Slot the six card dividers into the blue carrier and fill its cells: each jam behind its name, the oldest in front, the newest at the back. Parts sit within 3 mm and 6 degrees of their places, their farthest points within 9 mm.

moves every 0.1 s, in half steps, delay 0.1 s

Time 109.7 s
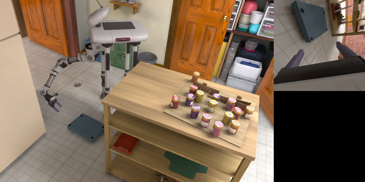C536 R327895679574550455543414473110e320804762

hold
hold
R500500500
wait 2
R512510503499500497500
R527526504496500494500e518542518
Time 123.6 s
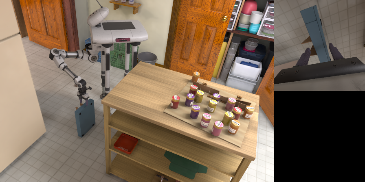C536 R393854661501600499586498449063e328750709

R451500523487476481500e457504599
R445502527483472479500
R442502528483470479500
R444502529482470478500
R443502526481472480500
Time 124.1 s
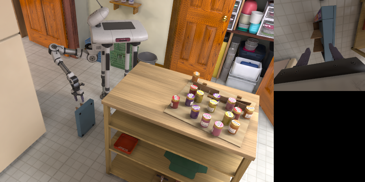C536 R381854667520597489593478471063e318754737

R441502527478472481500
R441502525478472481500e493542616
R443502526477472483500
R452508522475472482500
R461516517475472484500
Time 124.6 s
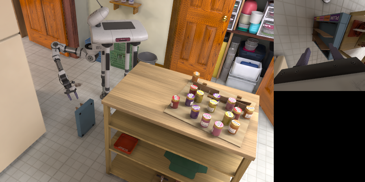C536 R367854674539590479591460499063e316766766

R474528508475474484500
R487536500472474484500
R495542496472476484500
R495542496471476486500e520590527
R494542495468478487500e525588523
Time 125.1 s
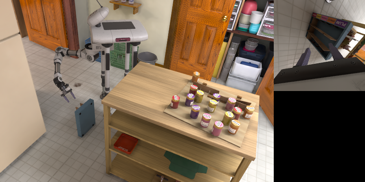C536 R362862675557576470582450529063e320789778

R494540495468478487500
R494540495467480486500
R494540495466480488500
R492542494466482488500
R492540494465484490500
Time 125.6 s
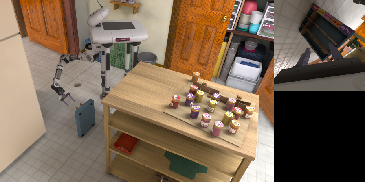C536 R360872674571559462568454556063e329812781

R491540496465484490500e535568492
R493540497465486490500e534564485
R493540497465486490500e534562479
R493540497463488489500e536562475
R491540496462490491500e534558470
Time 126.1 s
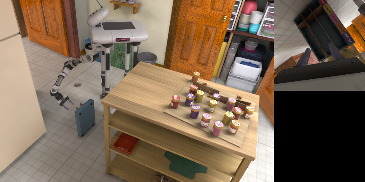C536 R358882673581539457556468577063e338829777

R491540496462490491500e533554463
R491538496462492491500e529546458
R493536497465494490500e517532455
R495532497470496493500e505518458
R496526500474498494500e497506463
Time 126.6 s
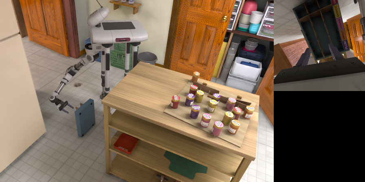C536 R356892672587517454548490587063e343839767

R509522504480498495500e497502479
R529520514486498496500e498500499
R558520527493500497500e502496528
R582520541495500496500e508494548
R598522549498500495500e511492552
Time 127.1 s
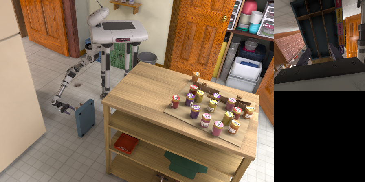C536 R364897676588507453547500588063e344839769

R602522551498500495500e511492547
R594518549497500496500e510494540
R584518542497500496500e508496530
R568516534497498496500e501494516
R553512528e502496510
